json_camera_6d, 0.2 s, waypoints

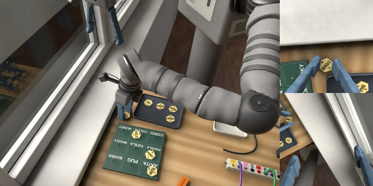R -126 -209 796, 0 68 74, -82 -42 39, 124. L -56 74 833, -14 61 78, 49 -64 59, 26. Camera 1532, 0 -68 -74
{"right": {"position": [-0.126, -0.209, 0.796], "rotation": [-0.570, 0.605, -0.555, -0.821, -0.419, 0.387], "gripper": 0.124}, "left": {"position": [-0.056, 0.074, 0.833], "rotation": [-0.862, -0.463, 0.209, 0.488, -0.642, 0.592], "gripper": 0.026}}

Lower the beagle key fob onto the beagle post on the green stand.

{"right": {"position": [-0.126, -0.209, 0.796], "rotation": [-0.570, 0.605, -0.555, -0.822, -0.419, 0.387], "gripper": 0.124}, "left": {"position": [-0.056, 0.066, 0.824], "rotation": [-0.862, -0.462, 0.210, 0.488, -0.641, 0.592], "gripper": 0.022}}
